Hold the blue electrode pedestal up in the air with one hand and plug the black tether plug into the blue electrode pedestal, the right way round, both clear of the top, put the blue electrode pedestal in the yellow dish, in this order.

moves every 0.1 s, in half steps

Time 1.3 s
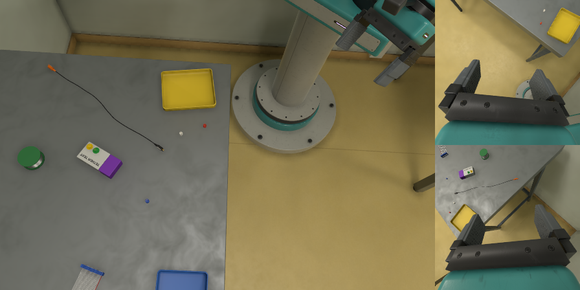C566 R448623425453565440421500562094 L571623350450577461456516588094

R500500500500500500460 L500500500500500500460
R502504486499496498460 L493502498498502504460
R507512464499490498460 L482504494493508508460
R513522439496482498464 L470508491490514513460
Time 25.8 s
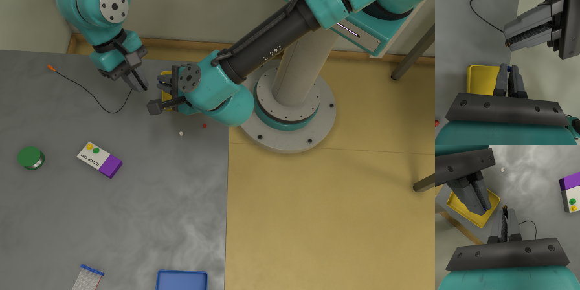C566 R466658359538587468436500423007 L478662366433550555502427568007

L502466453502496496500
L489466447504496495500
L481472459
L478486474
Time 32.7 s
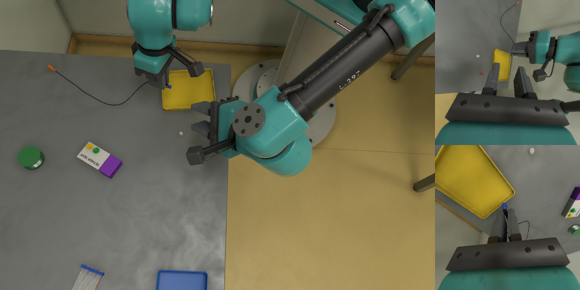C566 R476664365495599485466485407007 L497647337433550555499425566030

R527512512494472522500
R528512513492470519500
R533514513490470513500
R533524513489472509500
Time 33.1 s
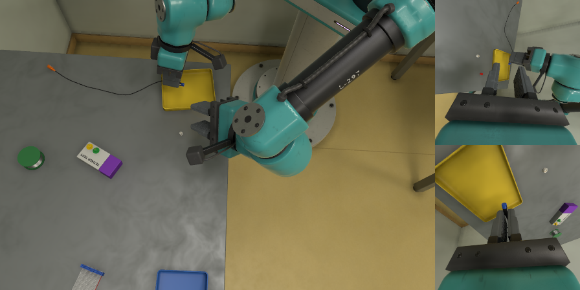C566 R483667368486596477489476404007 L497647337433550555499425566030

R526534510491476505500
R515538506493486501500
R507538502
R501524502
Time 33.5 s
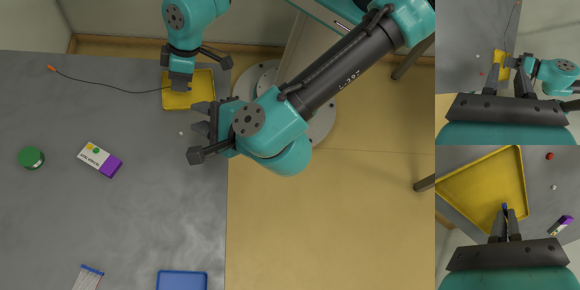C566 R486675369487595472498472404007 L497647337433550555499425566030

hold
hold
R497500500
hold
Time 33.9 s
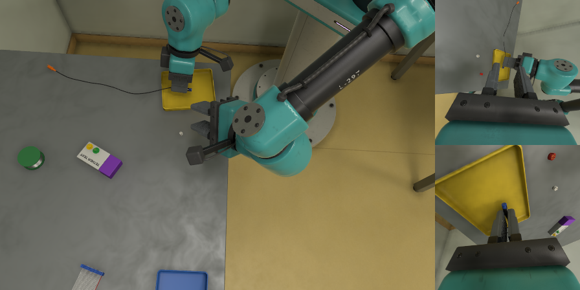C566 R486675369487595472498472404007 L497647337433550555499425566030

R500506500
R500510500
R498512501
R500510500
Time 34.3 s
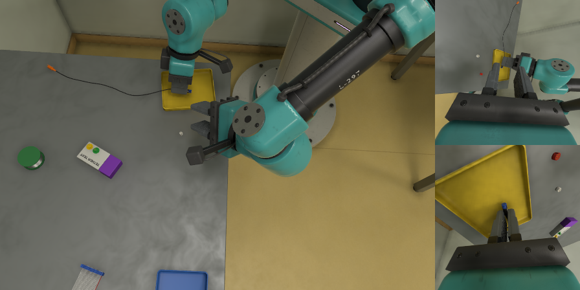C566 R486677369487595472498472404007 L497647337433550555499425566030

R500510500
R500508500
R500508500
R500508500
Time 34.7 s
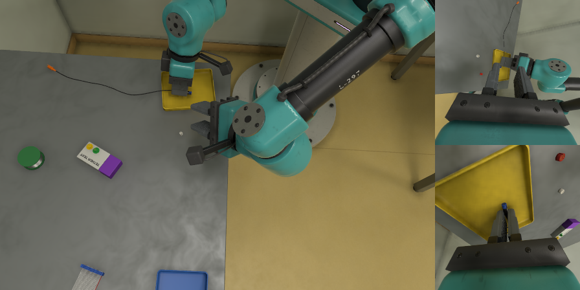C566 R486679369487595472498472404007 L497647337433550555499425566030

R500508500
R500500500
hold
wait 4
R500498500500500500510
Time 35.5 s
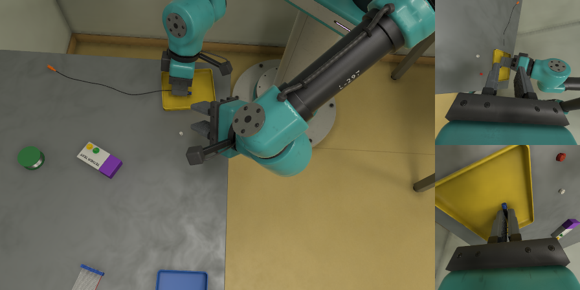C566 R486679369487595472498472404007 L497647337433550555499425566030

R500498500500500500507
hold
R500496500500500500516
R500476500
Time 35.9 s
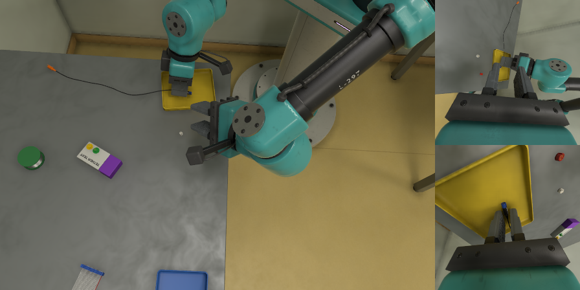C566 R486678369487595472498472404014 L497647337433550555499425566030

R502454503
R508426514500500503500
R511412524498500507500
R512426521
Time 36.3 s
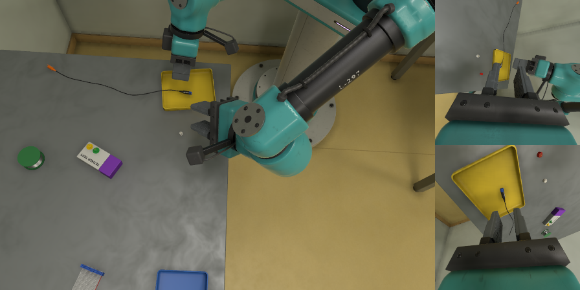C566 R487662373485594471499470404029 L497647337433550555499425566030

R509452518498502501500
R505478509498502501500
hold
R499500498
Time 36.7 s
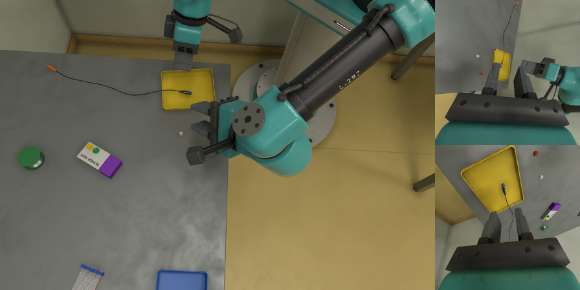C566 R488658375484594470498470405030 L497647337433550555499425566030

hold
hold
hold
hold
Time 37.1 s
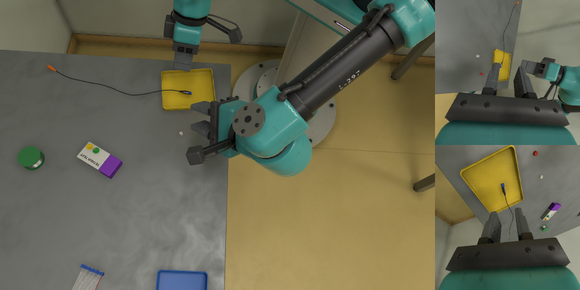C566 R488658374484594470498470405030 L497647337433550555499425566030

hold
hold
hold
hold
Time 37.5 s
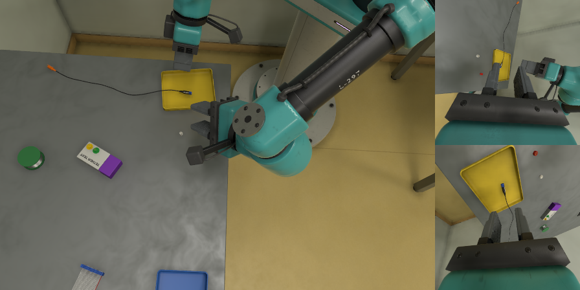C566 R488658374484594470498470405030 L497647337433550555499425566030

done
